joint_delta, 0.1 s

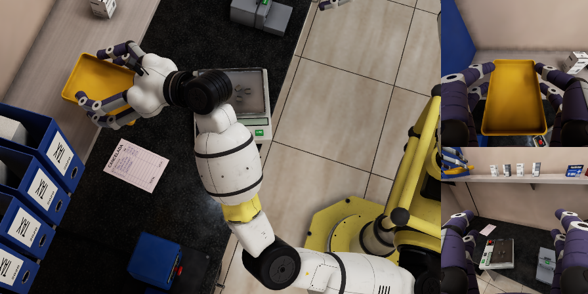R joints 68 68 -11 129 -100 74 -57, 628 -406 621, 88 42 -22, 42 -91 -3, 202, tips 29 -117 235, 29 116 235, -29 116 235, -29 -116 235. L joints 119 20 -70 58 -122 81 -53, 1015 274 766, 88 4 -47, 5 -100 1, 98, tips 29 62 234, 29 -62 234, -29 -79 234, -29 78 235. Torso joints 614. Camera 480 778 2077, 13 -33 -93, -92 -40 1

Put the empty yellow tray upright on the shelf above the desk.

R496501503500502497498500 L487470491425485441472499t500500500i500500500m500567488r500434488
